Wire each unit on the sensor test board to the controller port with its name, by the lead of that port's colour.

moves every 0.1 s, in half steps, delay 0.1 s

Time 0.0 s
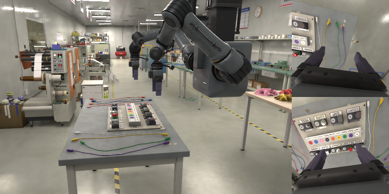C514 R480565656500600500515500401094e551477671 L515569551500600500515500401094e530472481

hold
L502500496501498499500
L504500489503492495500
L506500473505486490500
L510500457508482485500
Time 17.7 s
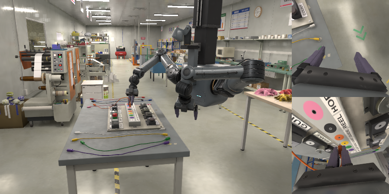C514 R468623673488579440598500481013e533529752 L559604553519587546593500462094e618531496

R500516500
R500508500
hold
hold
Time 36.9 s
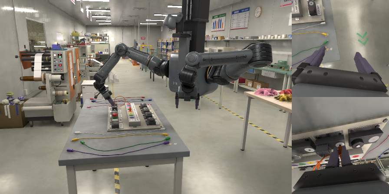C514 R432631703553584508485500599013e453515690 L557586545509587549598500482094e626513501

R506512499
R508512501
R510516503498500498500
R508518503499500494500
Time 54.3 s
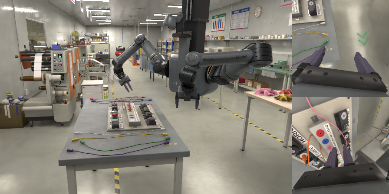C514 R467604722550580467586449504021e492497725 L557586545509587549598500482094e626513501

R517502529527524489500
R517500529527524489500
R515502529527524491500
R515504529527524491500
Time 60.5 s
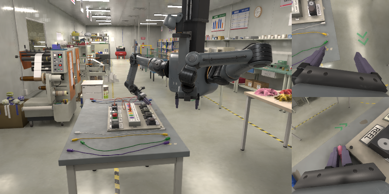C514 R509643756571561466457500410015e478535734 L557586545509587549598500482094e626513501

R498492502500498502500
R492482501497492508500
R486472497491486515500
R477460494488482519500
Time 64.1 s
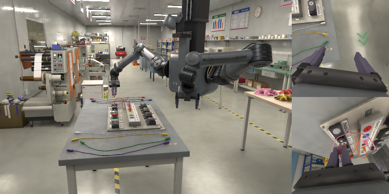C514 R428618731504579439600493497014e490518737 L557586545509587549598500482094e626513501

R500552500500500502500
R500536502
R500520502
R500508500
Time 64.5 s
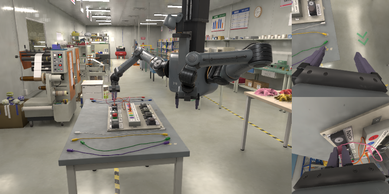C514 R428627731503579439600494497014e488524738 L557586545509587549598500482094e626513501

hold
hold
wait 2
R502508500498500500500
R502514500496500498500
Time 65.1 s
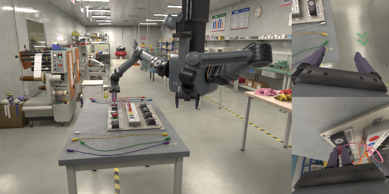C514 R428627731503579439600494497014e488525738 L557586545509587549598500482094e626513501

R500514500
R500512502
R502512502
R502512500
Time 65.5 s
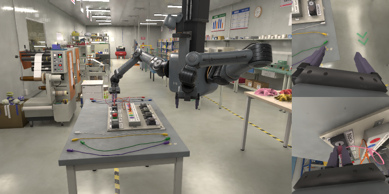C514 R428630732504578438600493498014e487527738 L557586545509587549598500482094e626513501

R502512498
R504514498
R506514495
R508516495502500498500
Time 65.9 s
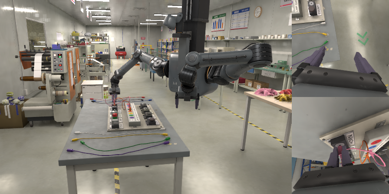C514 R428632731503578437600494498014e487528738 L556586545509587549598500482094e626513501

R510518495498500496500
R512520497496500496500
R512522497500500500500
R512526495508500503500
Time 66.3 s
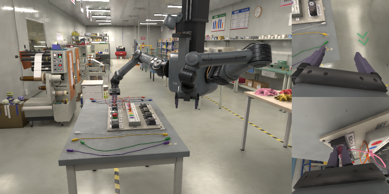C514 R428633731503576435600494498014e488530739 L556586545509587549598500482094e626513501

R511528493516500498500
R513532493517502490500
R513534493509502491500
R512530495501500494500
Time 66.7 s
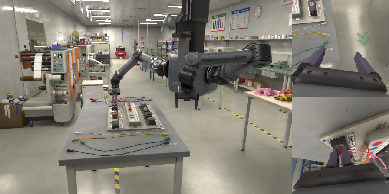C514 R428633731503579439600494497015e487528739 L556586545509587549598500482094e626513501

R508516497502500496500
R502500500506500499500
R500496500
hold
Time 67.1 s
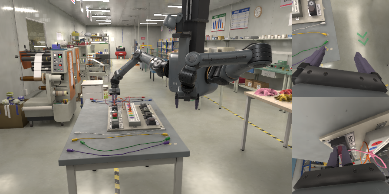C514 R428633731503579439600494497014e487528738 L557586544509587549598500482094e626513501

hold
hold
R500498502500500500510
R500502502
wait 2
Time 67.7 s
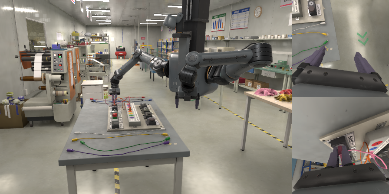C514 R428633731503579439600494497014e487528738 L557586545509587549598500482094e626513501

hold
hold
hold
hold
R500488502
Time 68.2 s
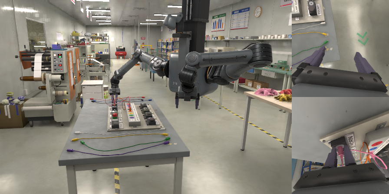C514 R428633731503579439600494497024e487528738 L557586545509587549598500482094e626513501

R501474508
R500450516
R498428520
R502408524
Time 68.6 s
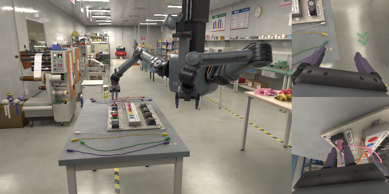C514 R428622734503580439600494497024e489521737 L557586545509587549598500482094e626513501

R508400525
R521400530
R535408535
R554426541
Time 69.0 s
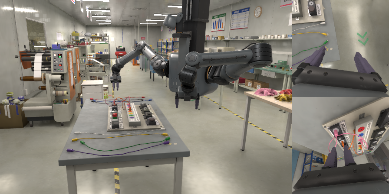C514 R433600741503580440600494497024e496508735 L557586545509587549598500482094e626513501

R566448544
R566472542
R556488537
R539498526
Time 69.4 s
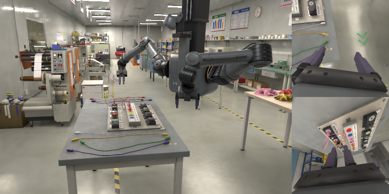C514 R447593750503579439600494497024e504502735 L557586545509587549598500482094e626513501

R521500514
R511502505
hold
hold
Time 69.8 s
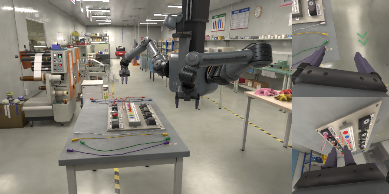C514 R450593752503579439600494497024e505502735 L557586545509587549598500482094e626513501

hold
B500500496
B501500485
R500500502 B502499469
B504498454
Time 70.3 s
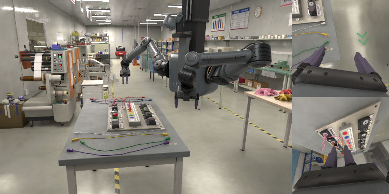C514 R453593756501579439600494494024e509502738 L554586545511587549598500479094e620513499

R498498502 B505497443
B505497436
B505497433
B505498434
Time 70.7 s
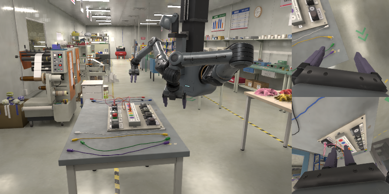C514 R476593776490579440597494476024e529502749 L537586551519587546592500462094e592513493

B505498440
B504498449
B503498462
B502499477
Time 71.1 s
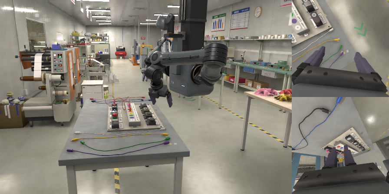C514 R501593791480579442591494460024e547502755 L521586558527587542584500446094e568513492

hold
hold
hold
hold
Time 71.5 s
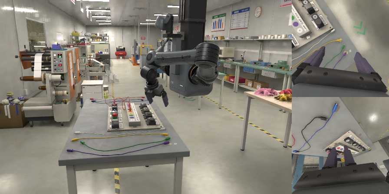C514 R505593793479579443590494458024e548502755 L519586560528587541583500444094e566513492

hold
hold
hold
R500506500e500506500 L500506500e500506500
R500520500e500520500 L500520500e500520500
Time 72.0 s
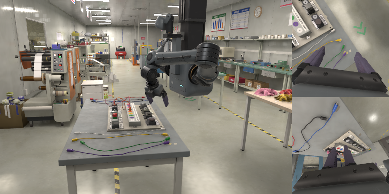C514 R505593793479579443590494458024e548502755 L519587560528587541583500444094e566514492

R500536500e500536500 L500536500e500536500
R500548500e501546502 L500548500e499544498
R500552500e499546503 L500552500e497546499
R500546500e501542502 L500546500e499544498
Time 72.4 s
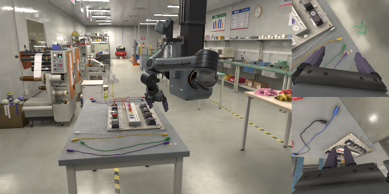C514 R504603793479579443590494458024e548511755 L519597560528587541583500444094e565523492

R500540500e500540500 L500540500e500540500
R500530500e501534497 L500530500e503536501
R500514500e502522495 L500514500e504524503
hold
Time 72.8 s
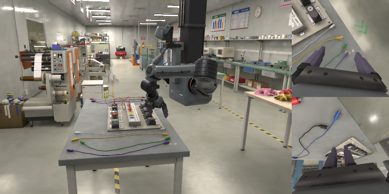C514 R505610793479579443590494458024e548519755 L519603560528587541583500444094e566530492

L500500500
hold
hold
R500498500500506496508
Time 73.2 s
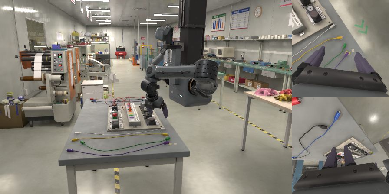C514 R504610793479579443590494458024e548519755 L519603560528587541583500444094e566530492

R498494501500512488500
R497488504504520482500
R496484505503526477500
R493478504503528476500
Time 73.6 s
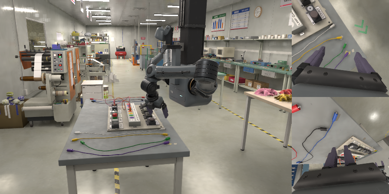C514 R504607794481583447582484445024e547516753 L519603560528587541583500444094e566530492

R491476505503528473500
R491478505503528473500
R490482503503528476500
R491488505503528476500
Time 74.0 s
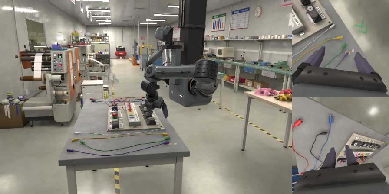C514 R502602795487587453563471428032e543512750 L519603560528587541583500444094e566530492

R491492505502528474500
R489498504503530473500
R489500504504528475500
R491502505503528476500
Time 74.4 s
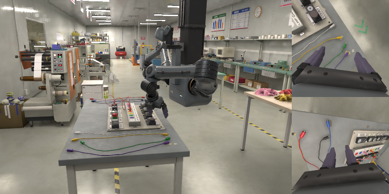C514 R500601796495590457539462416032e536511750 L519603560528587541583500444094e566530492

R491502505503528476500
R490502503503528473500
R490504503503528473500
R490510503503528476500
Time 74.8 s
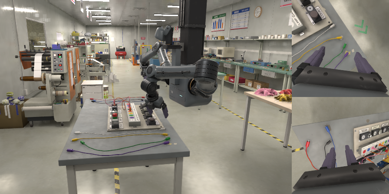C514 R498602797504591460511459409032e528513749 L519603560528587541583500444094e566530492

R493518504503528476500
R492524502503528473500
R490530503503528473500
R490538503503528476500
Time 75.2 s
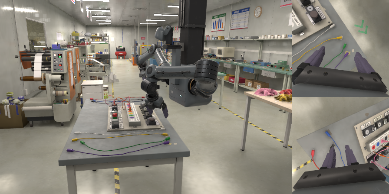C514 R496607797513591460483462409032e518518751 L519603560528587541583500444094e566530492

R492546502503528476500
R492552502504528475500
R489556501504530475500
R489558501503528476500
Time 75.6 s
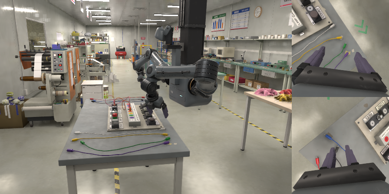C514 R494618798521588458457470415032e509529753 L519603560528587541583500444094e566530492

R490560503502528474500
R490556503504528475500
R491552500504528475500
R494544501503528476500
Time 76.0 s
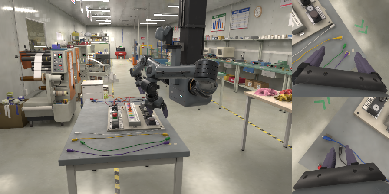C514 R491630798529584455435483426032e500544754 L519603560528587541583500444094e566530492

R496538500503528476500
R496530500503528477500
R498522501504524479500
R500516500502514487500
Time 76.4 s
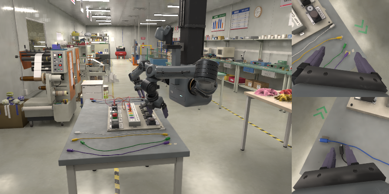C514 R491637798534580450419498441032e496554754 L519603560528587541583500444094e566530492

R500510500502506495500
hold
R500500500500502500500
hold
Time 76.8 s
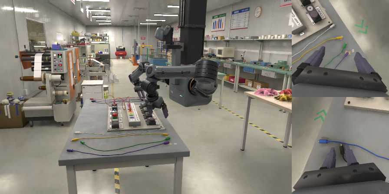C514 R491639798534579449417500444032e496555754 L519603560528587541583500444094e566530492

hold
R496514497500498500500
R495526496
R498526497
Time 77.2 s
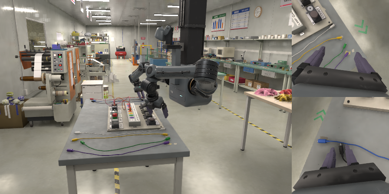C514 R490641798535579449417500443032e496556754 L519603560528587541583500444094e566530492

R499518498
R498508501
hold
hold
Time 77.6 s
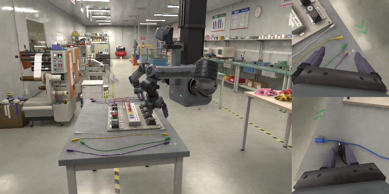C514 R490644797535579449417500443032e497558754 L519603560528587541583500444094e566530492

R498502501500500500468
hold
hold
hold
hold
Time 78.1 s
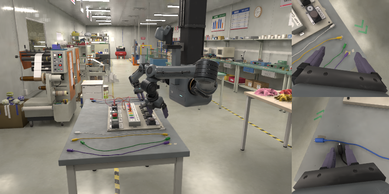C514 R490644797535578449418500443027e497558754 L519603560528587541583500444094e566530492

hold
R503502501
hold
hold
hold
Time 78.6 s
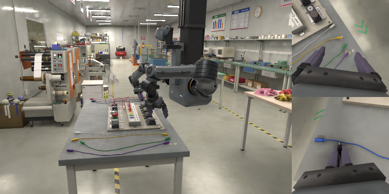C514 R490644797535579449417500444013e497558754 L519603560528587541583500444094e566530492

R503498501
R502494499499498503500
R497484490498492508500
R495474482494484515500
R491464475491478521500
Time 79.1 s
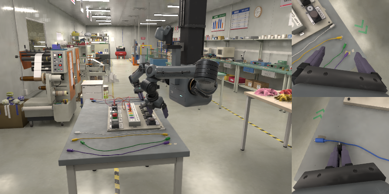C514 R490641796533580450420496440013e497553754 L519603560528587541583500444094e566530492

R490458466490474524500
R489448456490472524500
R489440447489472525500
R489436442489474525500
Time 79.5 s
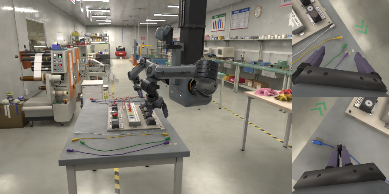C514 R487631788529582450436478426013e502538753 L519603560528587541583500444094e566530492

R488432441489474525500
R488432441489472525500e551420485
R486434442489472525500
R485438440489474525500
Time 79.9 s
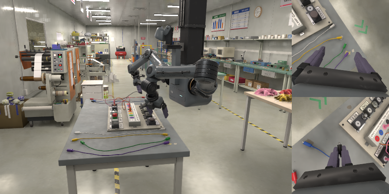C514 R485616775523583449459461418013e514521751 L519603560528587541583500444094e566530492

R485444440489474525500
R485450440489472525500
R485460440490472526500
R486470442490474526500
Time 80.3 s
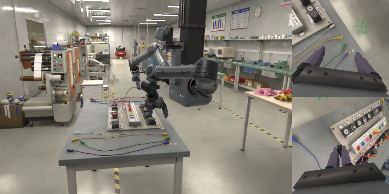C514 R482605761518583447485449416013e525512748 L519603560528587541583500444094e566530492

R488478441489474525500
R488488441489474525500
R486494442489474525500
R485496440489474525500
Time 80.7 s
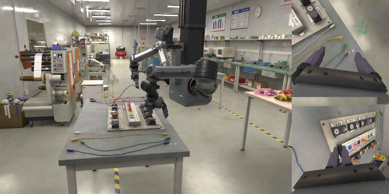C514 R479601748513581443513442420013e535512750 L519603560528587541583500444094e566530492

R486498442490474526500
R488500441490474526500e529514511
R488500441490472526500
R488498441490472526500
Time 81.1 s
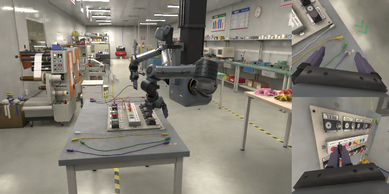C514 R476601735510579439540441430013e542515753 L519603560528587541583500444094e566530492

R488498441489474525500
R488498441489474525500
R488498441490474526500
R488498441490474526500
